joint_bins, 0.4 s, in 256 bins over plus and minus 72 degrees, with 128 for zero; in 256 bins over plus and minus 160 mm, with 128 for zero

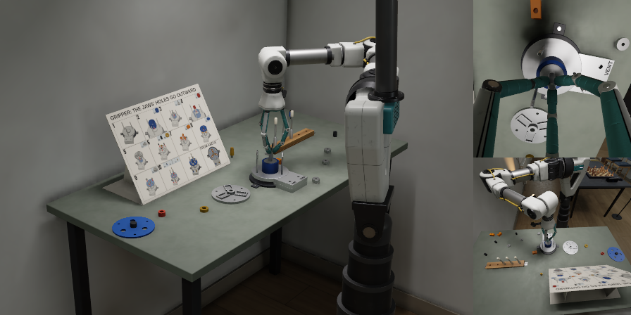R joints 95 86 -91 114 -91 89 69, 402 -390 108, 0 0 -100, -77 64 0, 7, tips 0 -10 199, 9 5 199, -9 5 200. Torso joints 300. Base. Camera -204 1749 1043, 29 -87 -40, -95 -32 1

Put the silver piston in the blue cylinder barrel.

126 128 127 128 127 126 128 0 128 128 128 128 128 128 128 128 128 128 128 128 128
